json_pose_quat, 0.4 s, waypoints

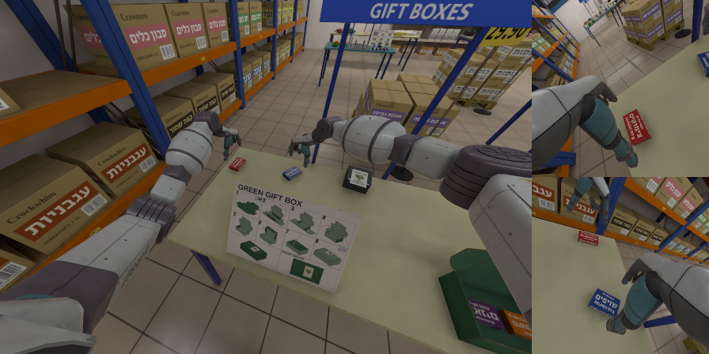R 896 -54 918, -2 2 -100, 72 69 0, 59, tips 21 4 153, 21 112 155, 8 54 93. L 929 302 910, -1 -1 -100, -96 29 0, 85, tips 21 14 152, 22 -129 153, 9 -54 93. Base. Head 8 45. Camera 166 12 1499, 70 10 -71, 14 -99 0
{"right": {"position": [0.896, -0.054, 0.918], "rotation": [0.011, -0.393, -0.920, -0.004], "gripper": 0.059, "thumb": [0.021, 0.004, 0.153], "index": [0.021, 0.112, 0.155], "middle": [0.008, 0.054, 0.093]}, "left": {"position": [0.929, 0.302, 0.910], "rotation": [0.005, 0.596, -0.803, 0.001], "gripper": 0.085, "thumb": [0.021, 0.014, 0.152], "index": [0.022, -0.129, 0.153], "middle": [0.009, -0.054, 0.093]}, "base": [0.000, 0.000, 0.000], "head": [0.140, 0.785]}

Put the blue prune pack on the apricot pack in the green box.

{"right": {"position": [0.913, -0.036, 0.871], "rotation": [-0.002, -0.385, -0.923, -0.002], "thumb": [0.022, 0.004, 0.153], "middle": [0.008, 0.055, 0.092]}, "left": {"position": [0.949, 0.293, 0.867], "rotation": [0.000, 0.594, -0.804, 0.003], "thumb": [0.022, 0.014, 0.152], "middle": [0.009, -0.055, 0.092]}}
